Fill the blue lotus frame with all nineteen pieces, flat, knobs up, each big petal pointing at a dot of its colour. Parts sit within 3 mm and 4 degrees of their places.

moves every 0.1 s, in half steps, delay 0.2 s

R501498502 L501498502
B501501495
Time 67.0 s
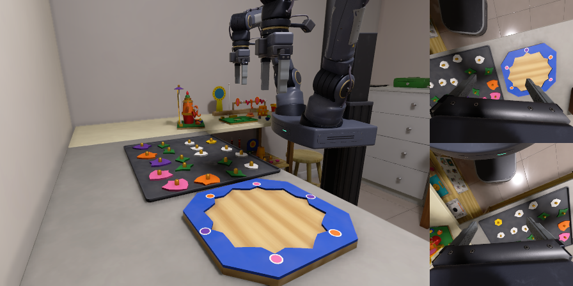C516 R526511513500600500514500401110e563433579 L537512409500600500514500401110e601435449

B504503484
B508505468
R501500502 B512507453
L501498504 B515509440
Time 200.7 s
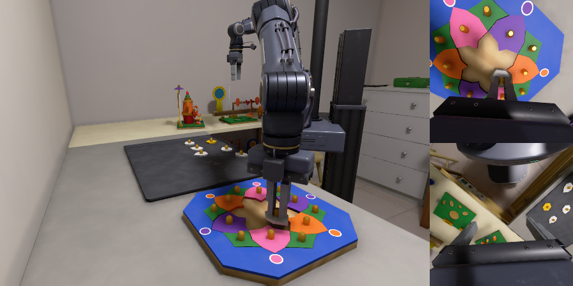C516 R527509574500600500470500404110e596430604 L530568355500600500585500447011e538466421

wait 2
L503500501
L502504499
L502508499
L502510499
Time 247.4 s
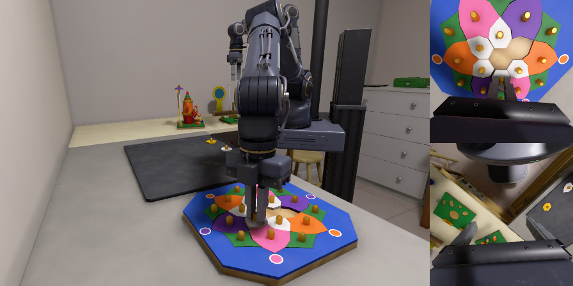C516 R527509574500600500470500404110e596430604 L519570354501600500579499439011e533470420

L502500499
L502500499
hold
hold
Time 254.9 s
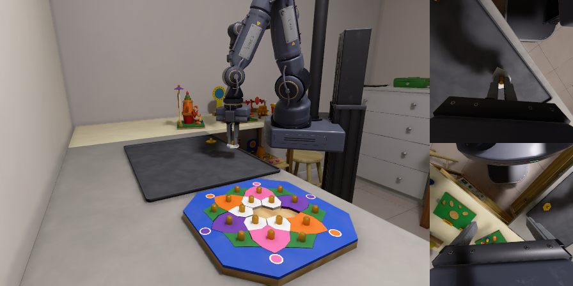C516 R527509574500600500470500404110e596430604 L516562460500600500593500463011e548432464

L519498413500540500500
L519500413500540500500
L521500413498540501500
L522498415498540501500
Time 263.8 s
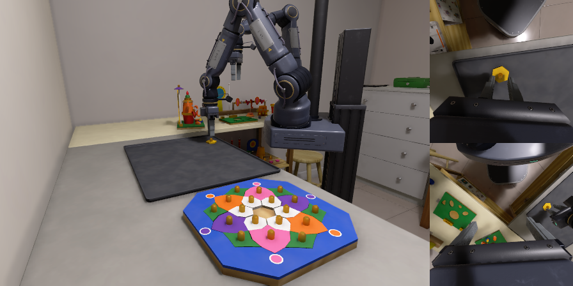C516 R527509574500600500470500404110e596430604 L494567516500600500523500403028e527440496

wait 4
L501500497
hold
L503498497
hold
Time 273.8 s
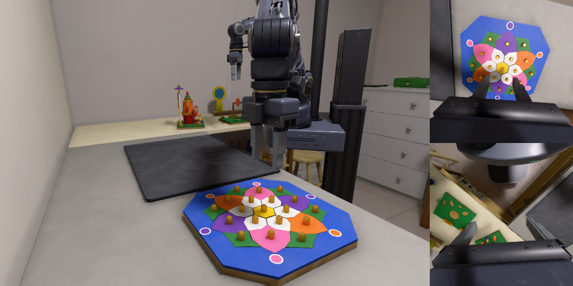C516 R527509574500600500470500404110e596430604 L526543367500600499552499415065e542448435

L501494502
L501498502
hold
hold
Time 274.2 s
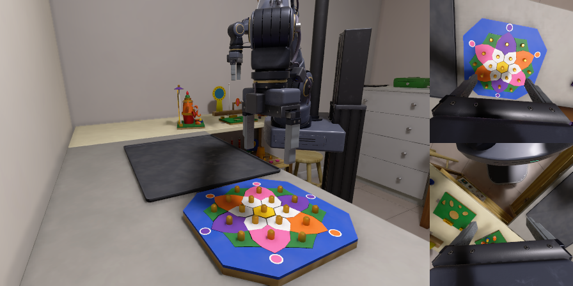C516 R527509574500600500470500404110e596430604 L526541367501600499552499415109e542448436

hold
hold
hold
hold
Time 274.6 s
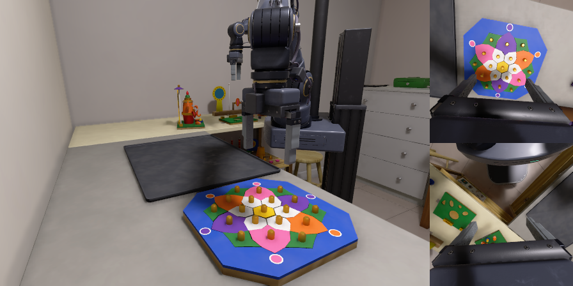C516 R527509574500600500470500404110e596430604 L526541367501600499552499415109e542448436

hold
L503498501
hold
hold
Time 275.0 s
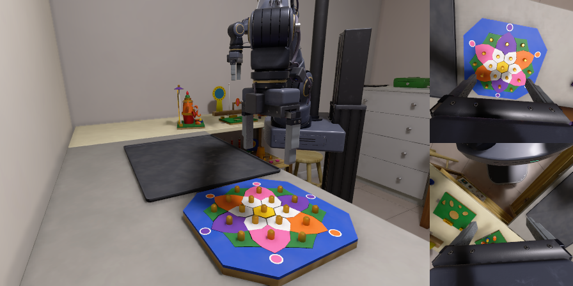C516 R527509574500600500470500404110e596430604 L526541367501600499552499415109e542448436

done
